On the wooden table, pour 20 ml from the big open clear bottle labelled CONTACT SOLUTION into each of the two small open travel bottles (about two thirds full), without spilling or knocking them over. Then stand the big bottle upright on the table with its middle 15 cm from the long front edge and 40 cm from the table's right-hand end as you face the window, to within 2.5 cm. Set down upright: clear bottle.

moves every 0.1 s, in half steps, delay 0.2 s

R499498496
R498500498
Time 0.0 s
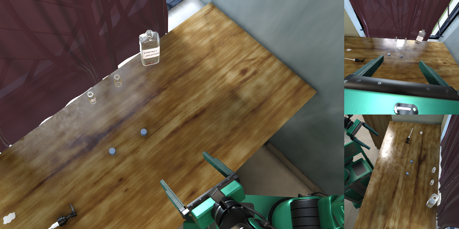C567 R519718300457562566583499555128e635638261

R500500502498502500500
R502502508496506503500
R501504516496508503500
R501506524494512503500
R504506532491516508500
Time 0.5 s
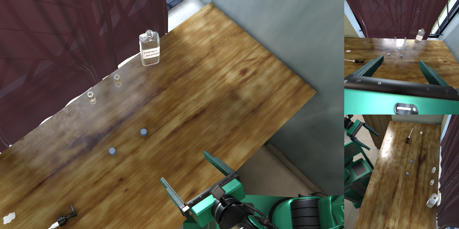C567 R519718302458562566585501553128e635638261

R506510540489520508500e504502491
R509512545487522509500
R510512553486526511500
R516512560484528513500
R518514564485530515500e492500491
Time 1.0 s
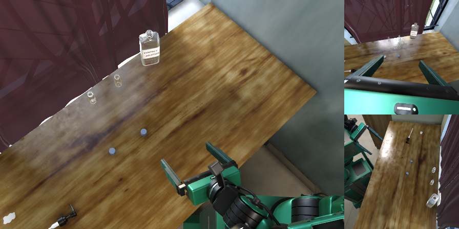C567 R521721313466566566593512536128e633638260

R514516575487532515500e480498492
R492516583494524511500
R461514581503510506500
R444516578510500500500
R440520579512496498500
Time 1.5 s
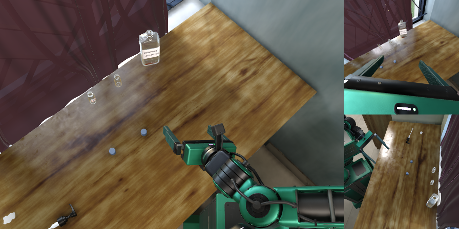C567 R521726334474570567596526510128e628637259

R441526585513494495500
R444528588513494495500
R448532591513494495500
R451536593516494497500
R459540591516496497500e414524573
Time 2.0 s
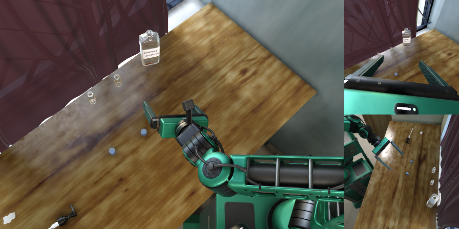C567 R506733358474564572596521516128e605637270

R463546593513496495500e418530581
R471546593513496495500e426534579
R475546590513496495500e430538579
R482548587513496493500e436542580
R488552584513496493500e441546583
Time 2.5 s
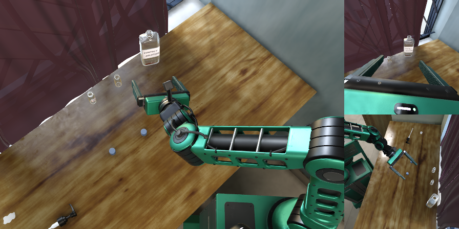C567 R497745384474556579597515521128e584643286

R493550579513496495500e448548581
R496550574511496496500e454548578
R500546565509498496500e461548573
R503544560509498494500e465548570
R506538552509498494500e472546565
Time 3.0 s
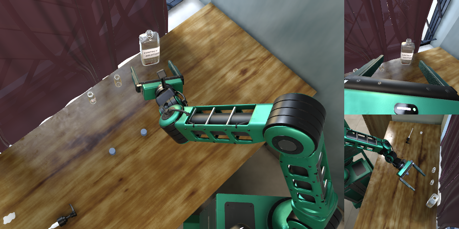C567 R494759407475549584597508525128e570653303

R507536546507498497500e477544559
R508534539506500497500e480542555
R506524529506500497500e485536548
R506520523
R505514515504498499500
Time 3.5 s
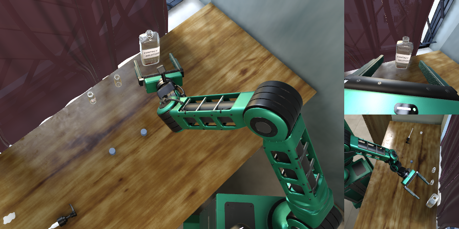C567 R496769421476544587597502526128e564663316

R502508510
hold
hold
hold
hold
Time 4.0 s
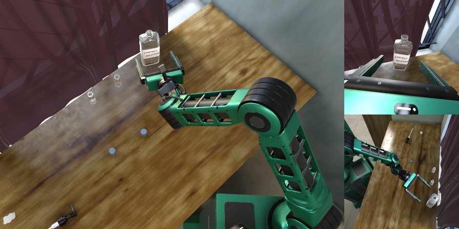C567 R497772424476542587596500527128e562666320

hold
R501496494
hold
R499498496
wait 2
R497502505
R495508515
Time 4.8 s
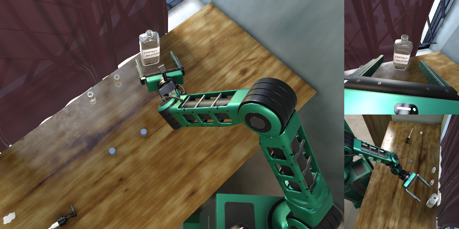C567 R497772424476542587596501527128e563666319

R490516532500502500500
R486520545
R486526554
R486524556502502500494
R484526556
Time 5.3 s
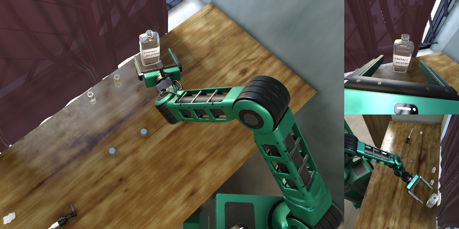C567 R495776431477543587597500526128e560670324

R483524550500500500500
R488520543
R492516534500500500494e496544544
R494510523
R496506513500500500494
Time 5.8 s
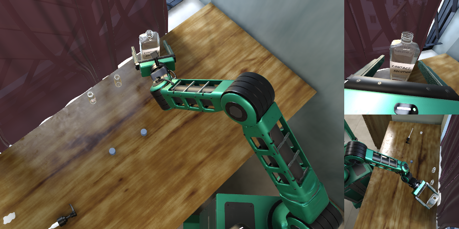C567 R491783446478543588597500525122e556680332

R496500503
R500498500500500500494
hold
R499498496500500500494
hold
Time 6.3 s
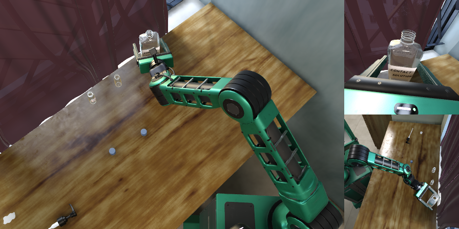C567 R490785450478543588597500524104e556683335

R500496498502500500494
hold
R500498498500500500494
hold
R501498496500500500494
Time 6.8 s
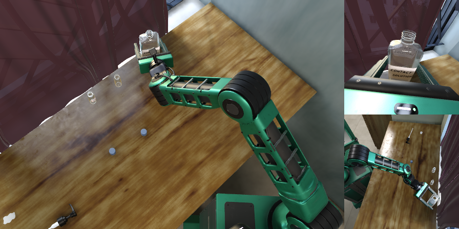C567 R490785450478542588597500525092e555683335

hold
R500498498500500500494
hold
R500498498500500500494
hold
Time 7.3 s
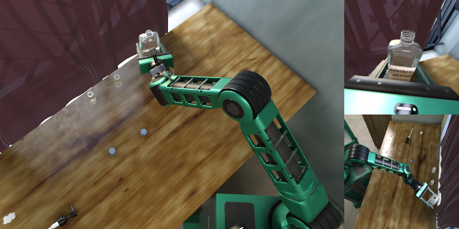C567 R490785450478542588597500525077e555683335

R500498498500500500494
hold
hold
R501490496
R502480491
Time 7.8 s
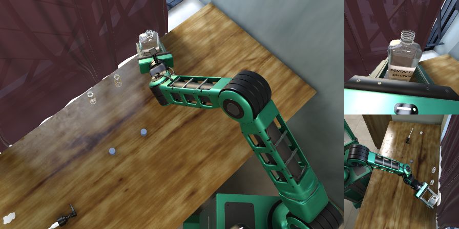C567 R490785450478543588597500525076e555683335

R504464479
R507454462500498502500
R507450442493496507500
R508452425484494511500
R502460416478492514500
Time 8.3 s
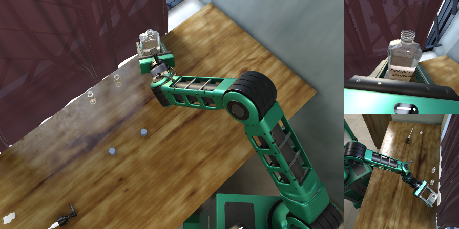C567 R491779446477542588597500525076e558678331

R498468415477490517500
R490476414475488519500
R486478415476488521500e558468495
R476486419473488519500
R471492424473488519500
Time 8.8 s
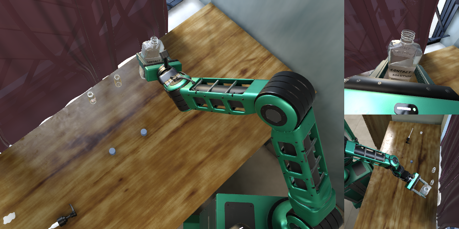C567 R491769424463553576593519531076e573660321

R466496427474486521500
R465498433474486521500
R460502438473486519500
R452504442472486522500
R447510449472486522500
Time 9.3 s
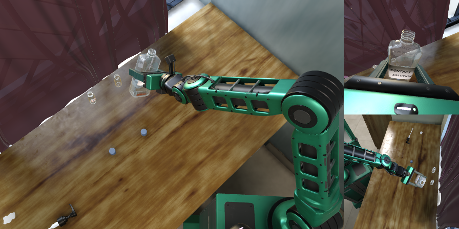C567 R484768406447560559584542534076e584654317

R446514453474486521500
R441516460474488521500
R438518465472488522500
R438522473472486522500
R439524479474486521500
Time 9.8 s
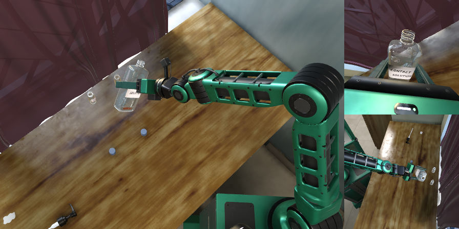C567 R470771392428560534569567528076e586658326

R438526483476488521500
R441526491477490521500
R448528496479490518500e490596587
R457526498483490516500e493594579
R464522501484492513500e492588567
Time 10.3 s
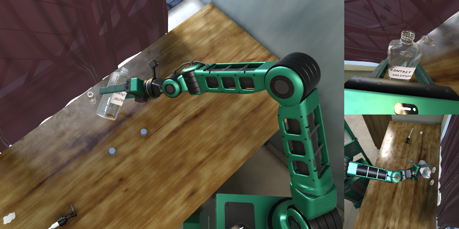C567 R454777387415552514553583518076e582674344

R469518500486494511500
R478516500487496509500
R485514499491496508500
R492510500
R496506499
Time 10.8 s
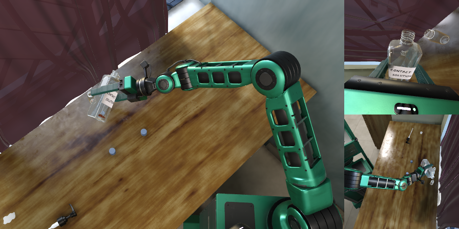C567 R443785387409541499541591507076e580690356

R498502498
hold
hold
hold
hold
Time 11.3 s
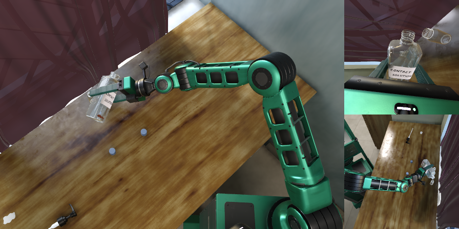C567 R442787387408539498539592506076e580694358

hold
hold
R502498498498500500500
hold
hold
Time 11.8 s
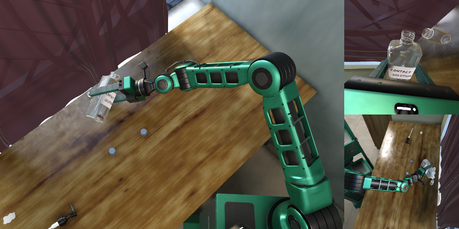C567 R442787387408539498539592506076e580694358

R500496498
hold
hold
hold
hold
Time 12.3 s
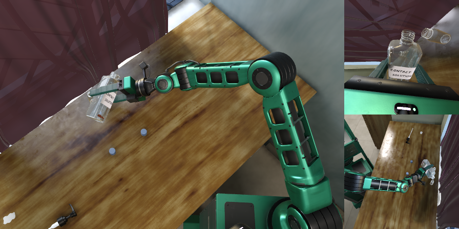C567 R442787387408539497539592506076e580694359

hold
R500496498498500500500
R499496496496500501500
R499498496494500503500
R500498498493500503500
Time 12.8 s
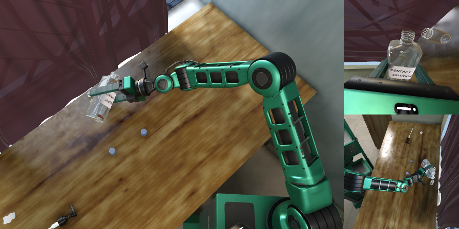C567 R442787387408539497539592505076e580694359

R502498498491500504500
R499496496491500504500
R499496496491500504500
R499496496491500504500
R500496498493500503500
